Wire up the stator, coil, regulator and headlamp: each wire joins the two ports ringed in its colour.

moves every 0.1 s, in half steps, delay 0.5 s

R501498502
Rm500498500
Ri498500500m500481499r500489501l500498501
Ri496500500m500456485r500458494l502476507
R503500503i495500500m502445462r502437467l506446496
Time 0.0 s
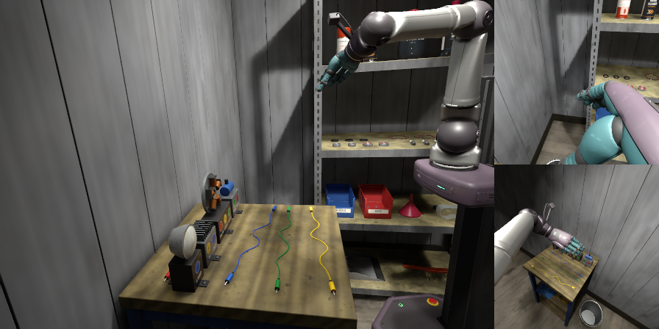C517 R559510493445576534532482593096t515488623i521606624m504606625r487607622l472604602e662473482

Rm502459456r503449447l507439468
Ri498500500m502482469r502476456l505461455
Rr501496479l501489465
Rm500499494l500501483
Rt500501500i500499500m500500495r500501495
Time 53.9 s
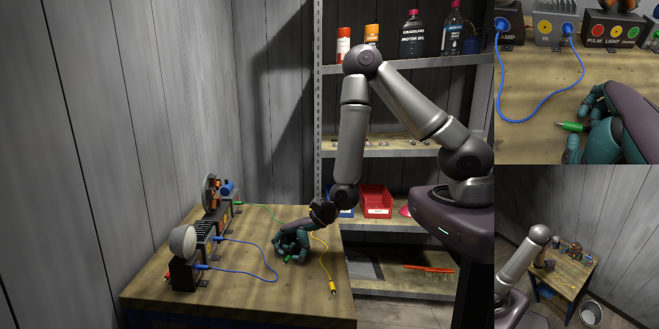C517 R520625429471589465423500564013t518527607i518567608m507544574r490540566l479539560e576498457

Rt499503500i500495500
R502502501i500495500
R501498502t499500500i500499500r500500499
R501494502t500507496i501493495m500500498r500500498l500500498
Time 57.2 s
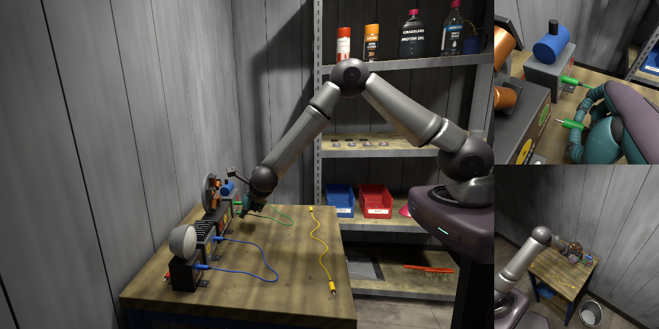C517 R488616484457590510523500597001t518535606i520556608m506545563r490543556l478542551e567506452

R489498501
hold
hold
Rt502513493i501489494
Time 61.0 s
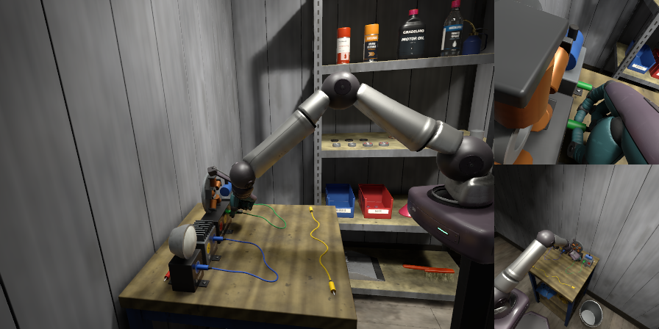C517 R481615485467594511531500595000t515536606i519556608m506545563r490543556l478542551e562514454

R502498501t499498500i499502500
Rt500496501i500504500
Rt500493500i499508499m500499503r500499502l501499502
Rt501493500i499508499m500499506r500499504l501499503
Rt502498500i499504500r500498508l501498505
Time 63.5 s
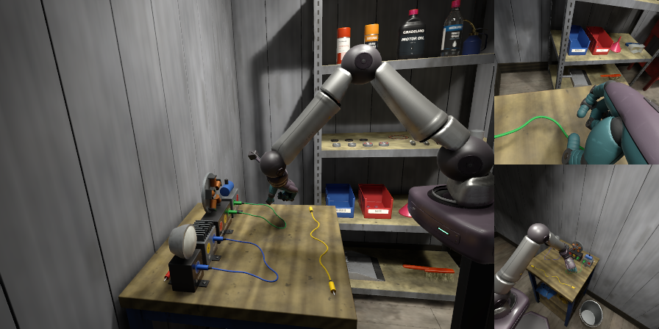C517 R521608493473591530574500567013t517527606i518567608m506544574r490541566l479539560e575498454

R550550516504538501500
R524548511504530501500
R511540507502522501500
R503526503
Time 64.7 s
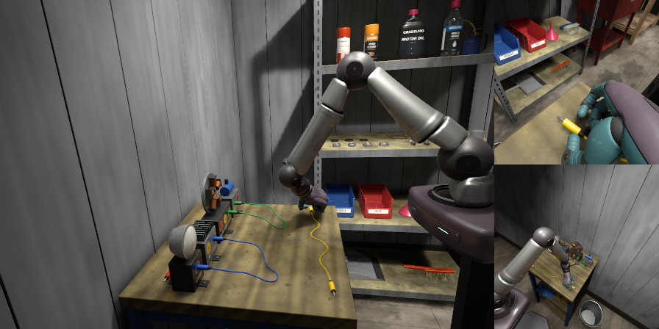C517 R551621501491589544598500521014t517527606i518567608m506544574r490541566l479539560e573502459

R504520509
R503520505500498500500t500502500i500499500
R501516502t500504499i500495498m500500499r500500499l500500499
R502514501t500504500i500495500m500500501l501500500
Rt500504500i500495500
R502506499i500496501m500500501
R502504499i501495500
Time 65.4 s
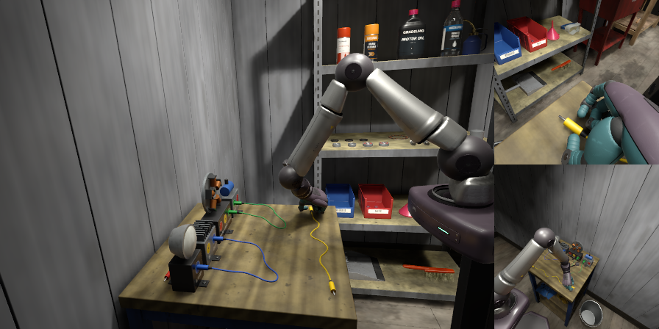C517 R551623502491589544598500521014t517527606i518567608m506544574r490541566l479539560e573503460

Rt500502500i501495500
Rt500503500i501495500
R502502501t499500500i500499500
R502498501t500508496i501493495m500500498r500500499l500501498
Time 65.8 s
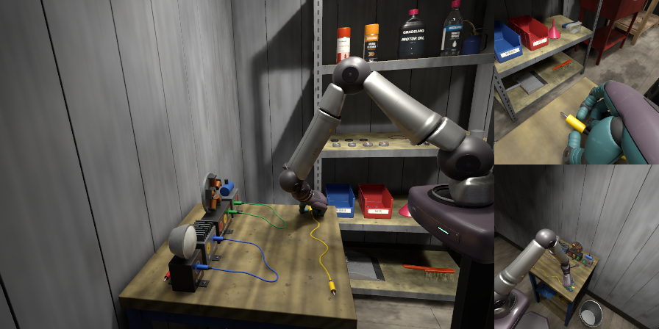C517 R551626503490589544598500522008t517530606i518562608m507544574r490541566l479539560e571505461

R500494500t502516491i503486490m500500497r500500497l500500497
R490480497500494500500t502520488i504482487m500500497
R478464496500486500500t502514493i503486492m500500497r500500497l501500497
R457448490500476500500t501511496i502488495m500500497r500500497
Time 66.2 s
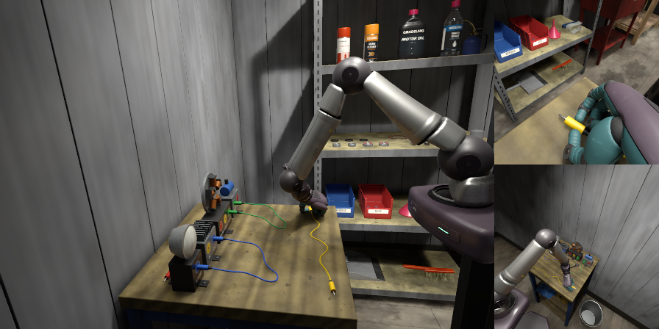C517 R551626503490589544598500522003t518532606i519558608m507544575r490541566l479539560e571505461

R437442487500466500500t501507498i501491497m500500497l501501498
R413444485500458500500i501491495m500500497r500500497l500500498
R397452482500452500500t502508496m500500497l500500498
R385464481502450501500
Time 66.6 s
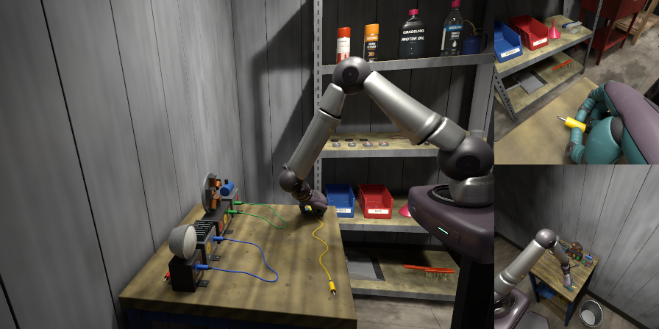C517 R551625503490589544597500523000t518535604i519556606m507544572r490541563l479539557e572505461

R378472477502448501500m500500497r500501497l500501498
R377480471502448501500t502509495i502490494m500500497
R382484462499450502500
R391488445499450502500m500501498r499501499l500501499
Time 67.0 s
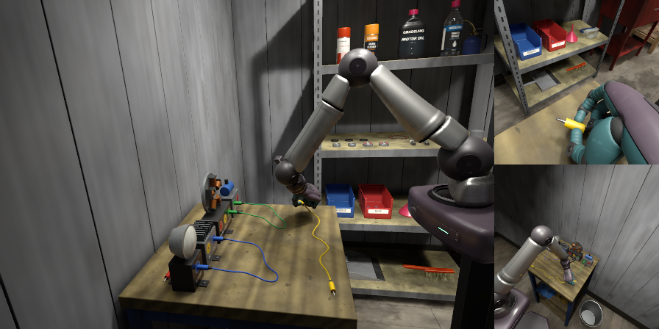C517 R541617501483589541592500539000t517535606i519556608m507544568r490540560l479540554e574500457

R399490431499452502500
R409492417500452500500t502509496i502491495r500501499l500501499
R415496410500454500500t502508496r500502499
R424504415500456500500
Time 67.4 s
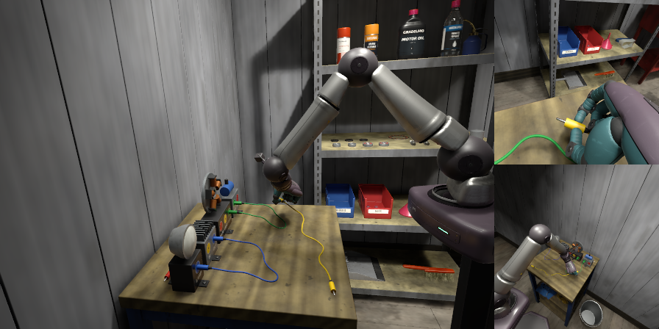C517 R521611497472589535577499564000t517535606i519556608m507544565r490541557l479540552e572500454

R433514428499458502500
R445522450499462502500
R458528470499468502500
R472526488500476500500
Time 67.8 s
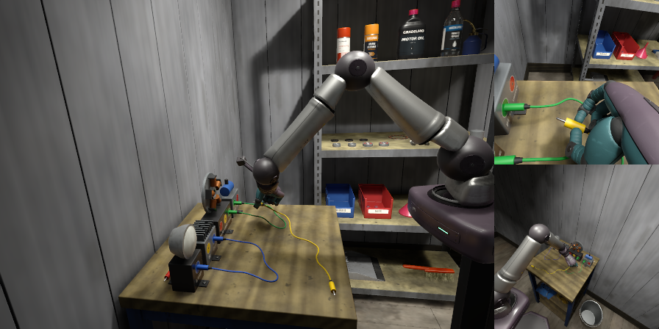C517 R502610486463589526556500583001t517535606i519556608m507545563r490542556l478541551e569502450

R484522498500484500500
hold
R499506502499496502500
R502500501
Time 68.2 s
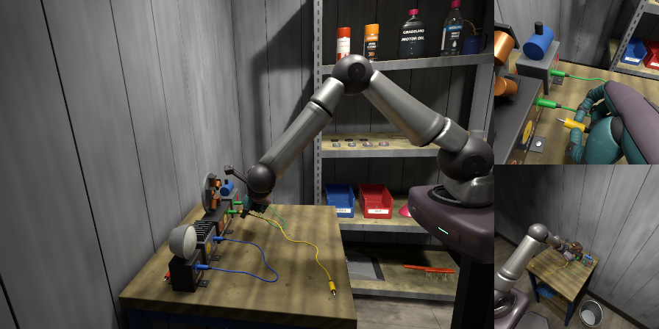C517 R490612473458589516534500594001t518535606i519556608m507545563r490543556l478542551e566505446

hold
hold
R498496501499500496500
R491494502496500491500
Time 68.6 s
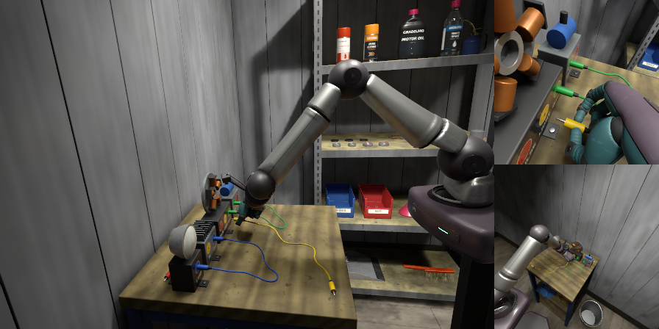C517 R486616472457589511523499597001t518535606i519556608m507545563r490543556l478542551e564507446

R484492504495500486500
R482492505496500484500
R484494506
R486496505
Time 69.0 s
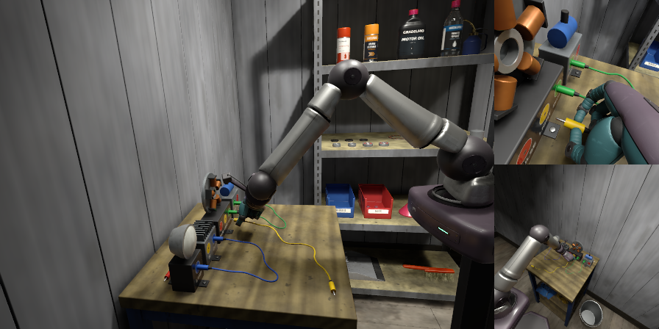C517 R486616472456589510523500597001t518535606i519556608m507545563r490543556l478542551e564507446

R489496503
R491498502
hold
Rt503508496i501491494
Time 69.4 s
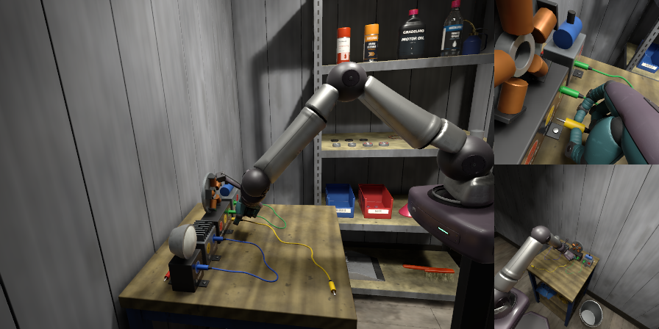C517 R484615472462592509523500597001t518535606i519556608m507545563r490543556l478542551e564509448

Rt503509496i501490494
Rt503512494i502488492
Rt503514493i503487491
Rt504516492i504485490
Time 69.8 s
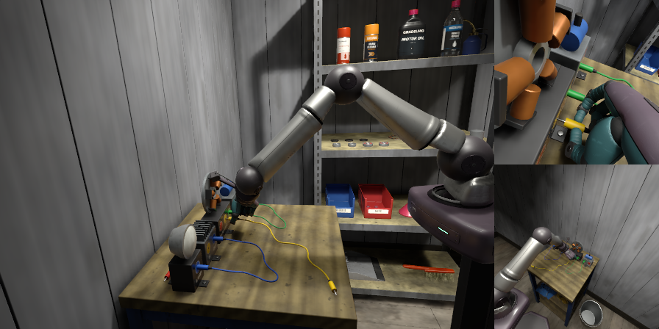C517 R481615473464593508522500597001t517535606i519556608m507545563r490543556l478542551e563510449

R501498502t504519489i504482487
R501498504t504520488i504482486
R498500508t504521488i505480486
R494500509
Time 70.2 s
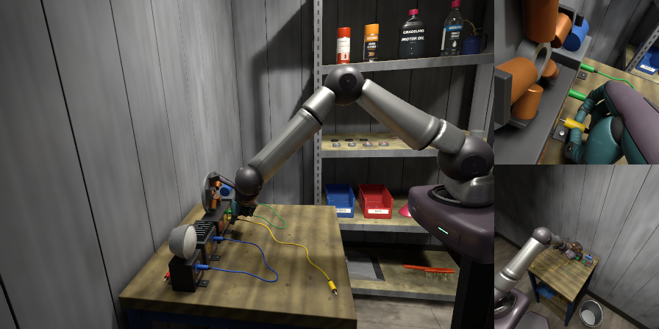C517 R481615472464593508522500597000t518535606i519556608m507545563r490543556l478542551e562510449

R490498508
R488498505
R490498506
hold
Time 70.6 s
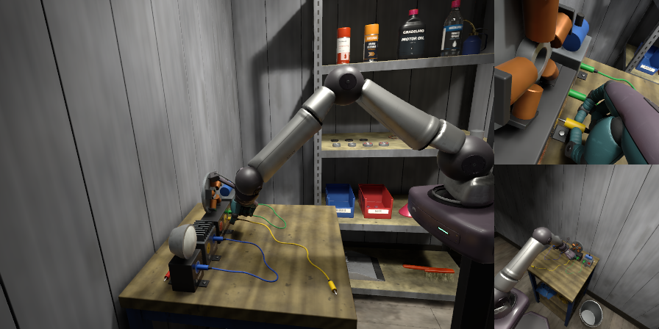C517 R481615473464593508522500597000t518535605i519556608m507545563r490543556l478542551e562510449

R493496504
hold
R491498504
R487496503
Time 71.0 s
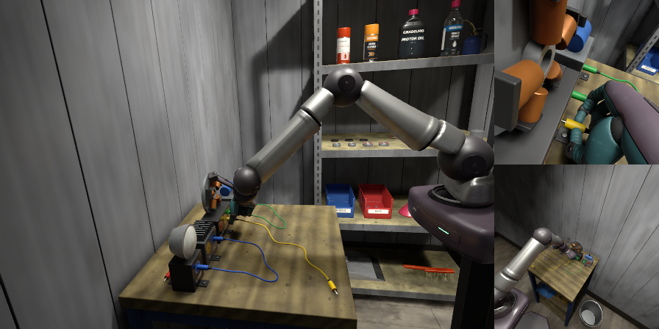C517 R480615473464593508522500597000t517535606i519555608m507545563r490543556l478542551e562511449

R484496504
R482496504
R480496505
R482496504
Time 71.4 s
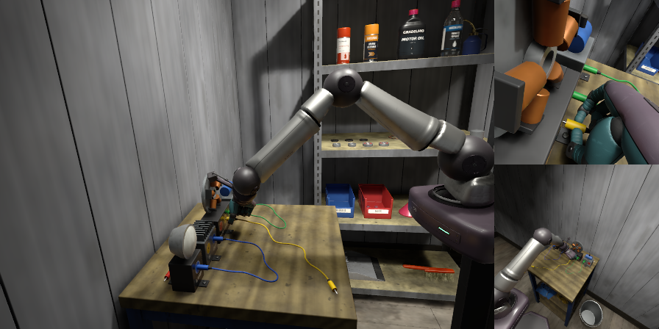C517 R479615473464593508522500597000t516535606i519555608m507545563r490543556l478542551e562512449

R480496505
Rt505521487
hold
hold
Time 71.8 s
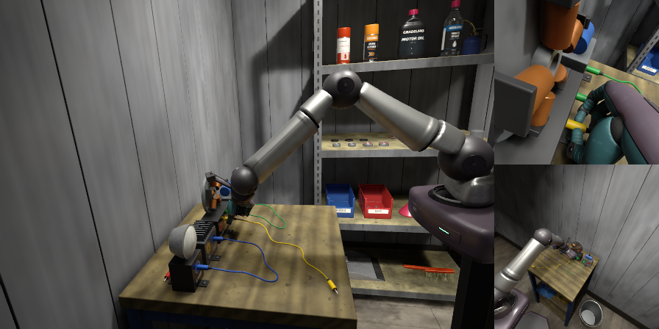C517 R478615473464593509523500597000t516535606i519555608m507545563r490543556l478542551e561513449

hold
R495498503
R502498501
R508498500
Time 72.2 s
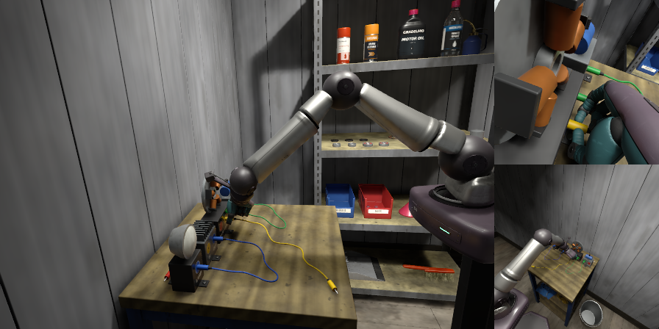C517 R478615473464593509523500597000t514536605i519556608m507545563r490543556l478542551e561514449

R511498499
hold
Rt504519488i504482487
Rt503516491i503484490
Rt504518489i504483488
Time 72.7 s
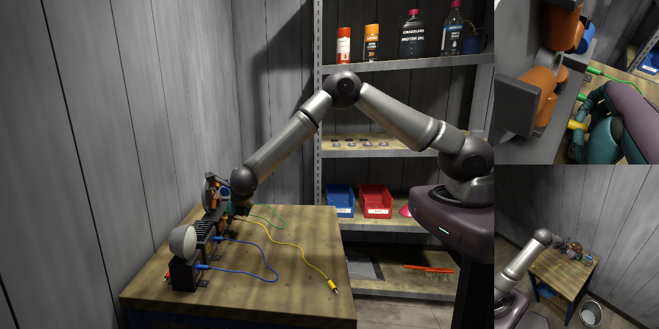C517 R478615473464593509523500597000t514536605i519556608m507545563r490543556l478542551e561513449

Rt504520488i504481486
Rt504521487i504480485
Rt502511494i502489493
R502498501t500499500i501500500
Rt500498500i500502500
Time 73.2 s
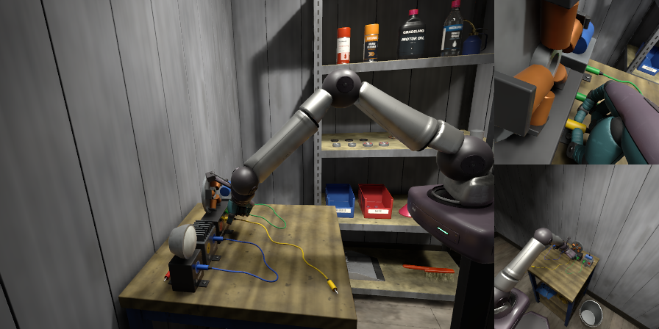C517 R478615473464593508522500597000t516535606i519556608m507545563r490543556l478542551e561512449

R500496500t500495501i499504500
R504490499500498500500t500499500i500501500
R511482499500496500500t500497500i499502500
R523470492500488500500t500496500i498507499m500499504r500498504l500499503
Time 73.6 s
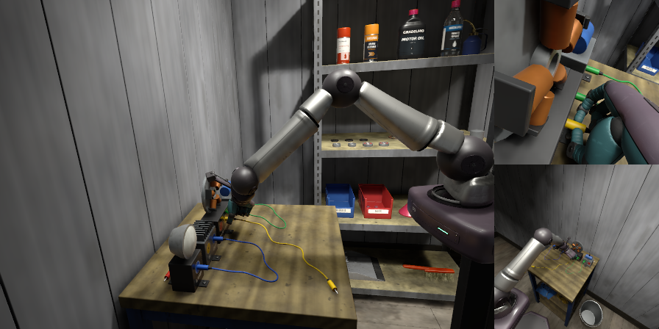C517 R478615473464593508522500597000t516535606i520556608m507545563r490543556l478542551e561512449

R539460479499478502500t501496500m500499506r500499503
R556458461501464502500t501497500i499506499m500500507r500498507l501498506
R574464443501452502500t501499500m500500506r500499504l501499503
R585478426499444502500m500500505r500500504l500500502
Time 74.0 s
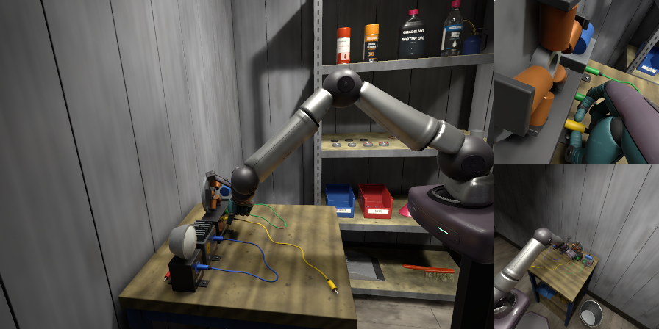C517 R479614473464593508522500598005t516532606i520559609m507545563r490543556l478542551e562512449

R591492411499438504500r500500502l500500502
R593502401499434504500m499500502r500500502
R594506397499432504500r500500502
R595508395498432501500m500500501r500500502l500500502
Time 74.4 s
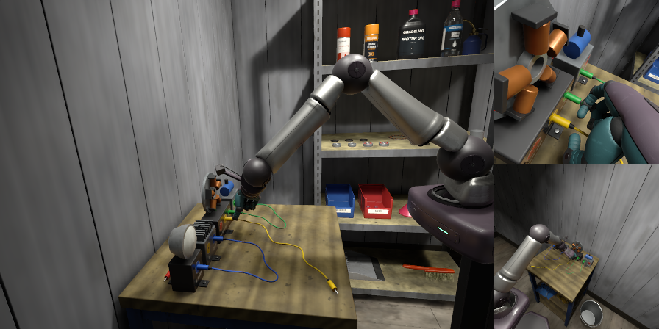C517 R485608469462593504508500600013t516527606i518566608m507544569r490541561l478540555e568504449

R594508397498432501500r500499501
R594508397496432501500r500499501
R592508397496432501500l501500501
R592508397496432501500t500499500
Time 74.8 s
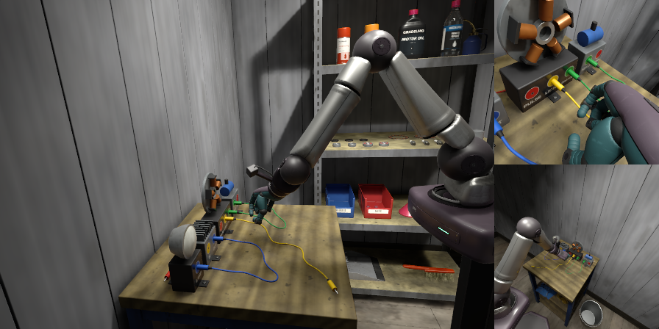C517 R499607454461592490473499596013t517527606i518567607m506544573r490541564l478539558e579491445

R591508396497430503500
R589508396497430503500
R586508397495432503500
R580514404496434501500
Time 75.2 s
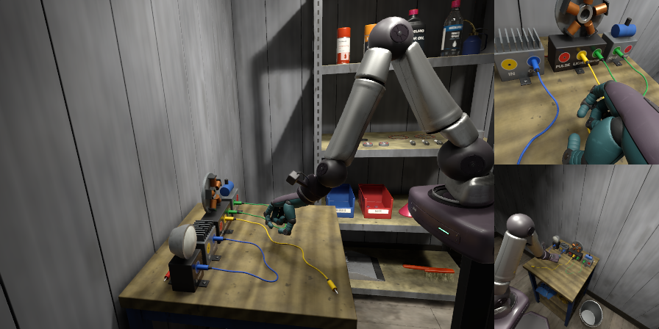C517 R515608436467591475438500579013t517527606i518567607m506544574r490540566l478539559e588485444

R568526417496438501500e475536562
R550538437496446501500
R530548458496456501500
R515546475498466501500
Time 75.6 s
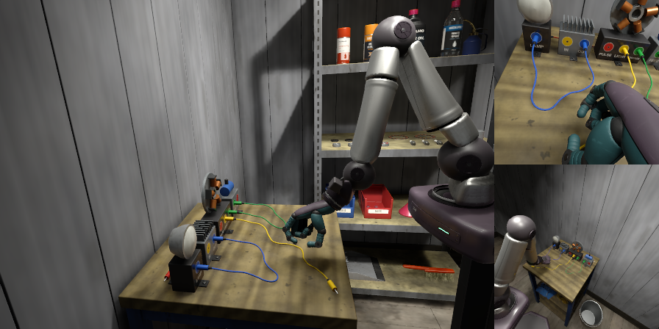C517 R530610418479591463413500549014t517526606i518567607m506544574r490540566l479539560e592484449

R508540488498476501500
R503526497
R502514501
R500504500500498500500
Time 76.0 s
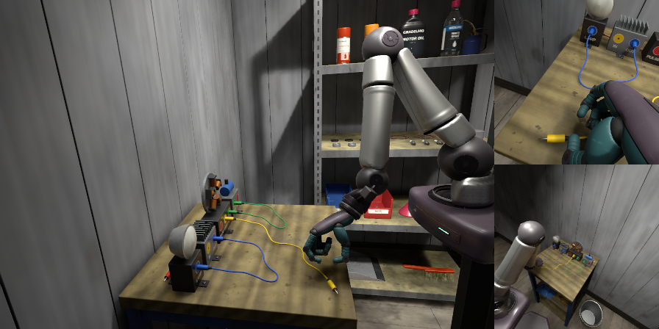C517 R542614404493590456401500516014t517526606i518567607m506544574r490540566l479539560e589488457

hold
hold
hold
R500508494
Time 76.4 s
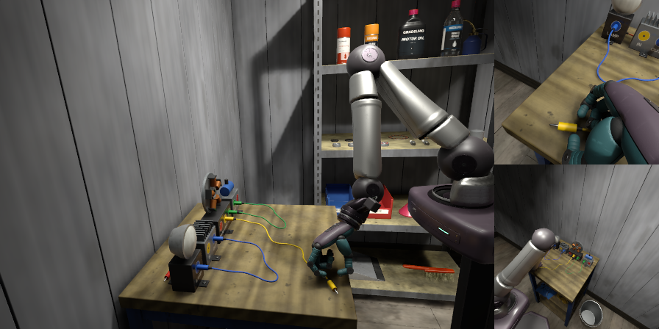C517 R543621402499589455400500503014t517526606i518567607m506544574r490540566l479539560e582498466

R497516487500498500500
R497522487
R500522494t501502500
R502518499t501505499i500496499m500500499r500500499l500500499
R502514501t501504500i500496500m499500500r499500500l500499500
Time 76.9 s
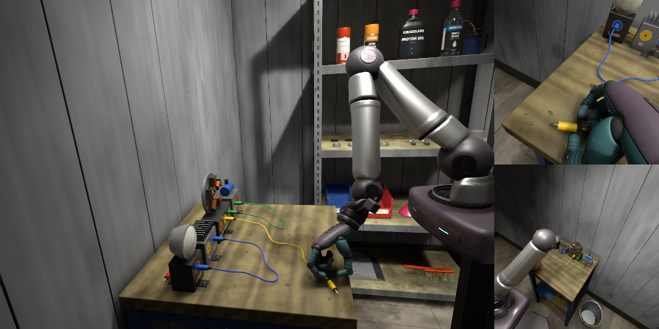C517 R543621402499589455400500503014t517526606i518567607m506544574r490540566l479539560e582498466

Rt500504500i500496500r500500501
R500506500i501496501m500500501r500500501
R502504501i501496501
Rt499502500i500495500
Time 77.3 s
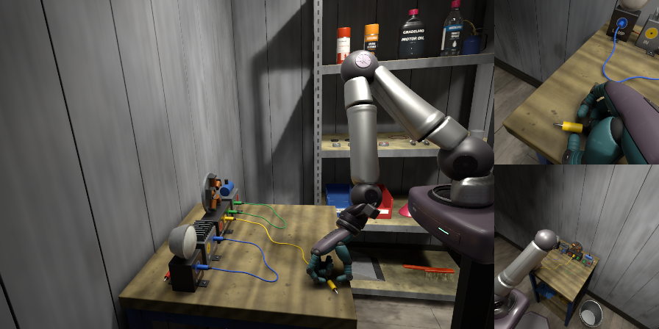C517 R542624400500589455400500502014t517527606i518567607m506544574r490540566l479539560e578502466

Rt500503500i500495500
Ri500495500
R502498501t500501500i500500501
R499492502500502500500t500507496i501493496m500500498r500500498l500501498
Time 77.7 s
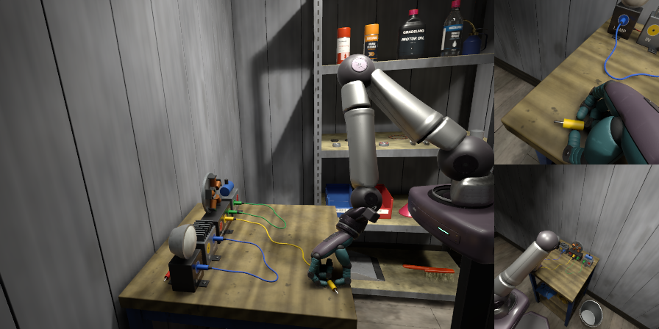C517 R542626400499589455400500502007t518531606i518563607m506543574r490540566l479539560e576504466

R492478506500508500500t501515492i503486491m500500497r500500497l501500497
R478460511500516500500t502517490i504484489m500500497r500500497l501500497
R459446520500530500500t501512494i502489494m500500497r500500497l501501497
R441442527500544500500t500509496i501491496m500500497r500500497l501501497
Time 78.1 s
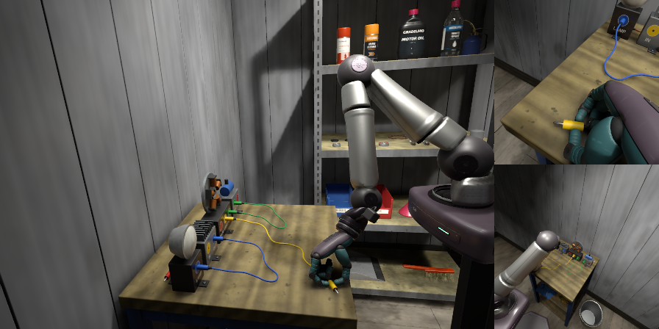C517 R542626400499589455400500502003t518533606i518558608m506544574r490540566l479539560e576504466

R426448534499556502500m500500497r500500497
R419460538499564502500i502491496m500500497r500500497l500500498
R417472539499568502500t500511495i502490495m500500497r500500497l500500498
R416482541500570500500t501513493i503488493m500500497l500500498
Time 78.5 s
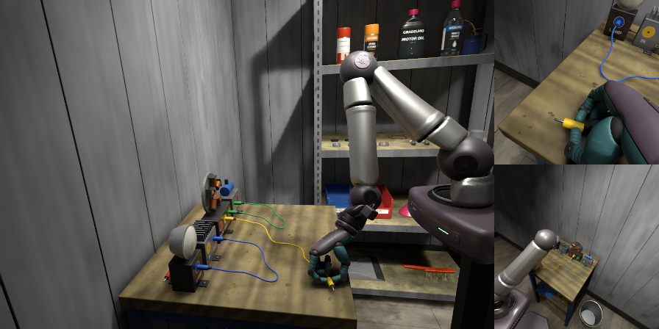C517 R541623401498589455400500505000t518535605i519556607m506544572r490540564l479539557e578500464

R415486539500572500500t501515491i502487491m500500497r500501498l500501498e479498426
R415488539502572501500t502517490i504485490m500500497e473506432
R417490539502574501500t502519488i504483488m500501498r500501499e468516444
R417492539502574501500t502521486i504481486r500501499l500501499
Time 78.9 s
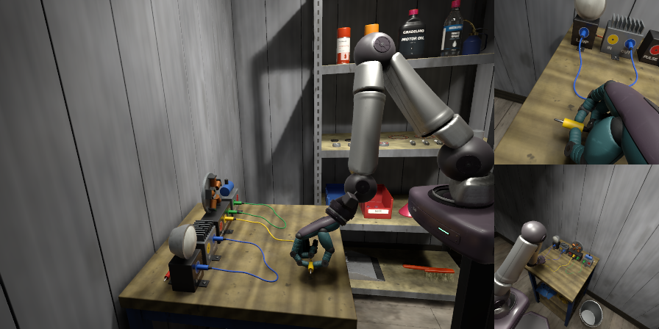C517 R529615406485589457406500533000t518535606i519556607m507544568r490540560l479540554e583491453

R415492539500574500500m500501499
R415492537500572500500t501520488i504481488r499501499
R415492537500572500500t501518489i504483489r499501499
R417492538501572498500t500514492i503487492m500501499l500501499
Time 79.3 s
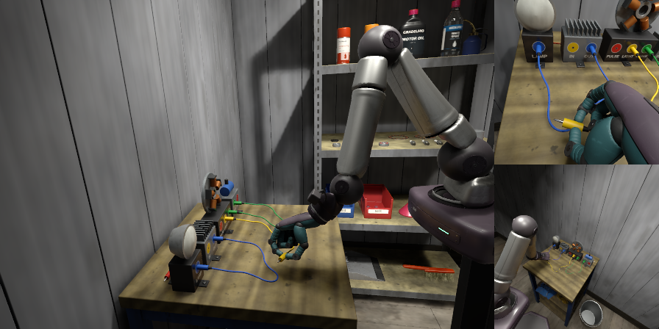C517 R513612413469589466427500568000t518535606i519556608m507544564r490541558l479541552e581490441

R420500534501570498500t500510494i502490494r500501499
R428508530498564499500r500501499
R440520523500554500500m500499500
R452526518500544500500t500513493i502488493
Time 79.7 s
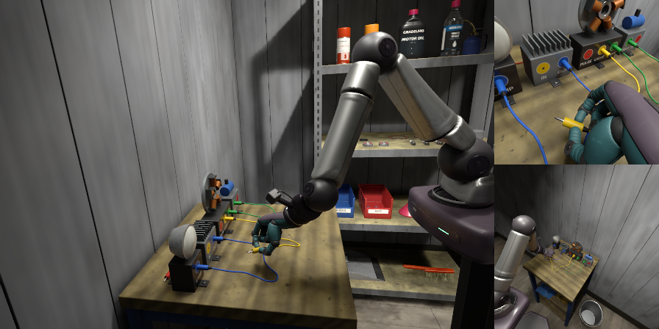C517 R498611420458589482461499592000t519536606i519556608m507545563r490541557l478542551e574494434

R468528510500530500500t500512493
R481524507499520502500t500510495i501490494
Rt502511494l500499501
hold
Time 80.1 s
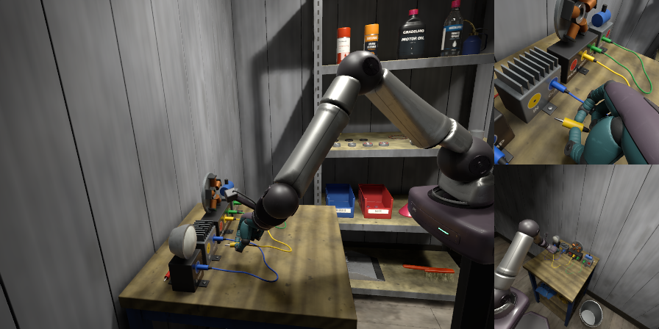C517 R484611426455589500500500600001t519535606i518556608m507546562r490543556l478543550e564505431

hold
hold
hold
hold
